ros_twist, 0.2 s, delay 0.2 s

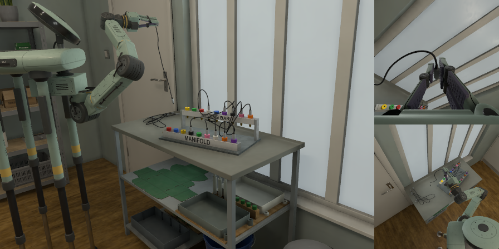R 580 227 1399, 91 42 -3, 27 -51 82, 11. Base. Camera 677 -1476 1313, 3 96 -27, 100 -4 -4

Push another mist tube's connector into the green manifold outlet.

twist: {linear: {x: 0.000, y: 0.000, z: 0.000}, angular: {x: 0.00, y: 0.00, z: 0.00}}
gripper: {position: 0.000}
cmd_vel: {linear: {x: 0.000, y: 0.000}, angular: {z: 0.00}}
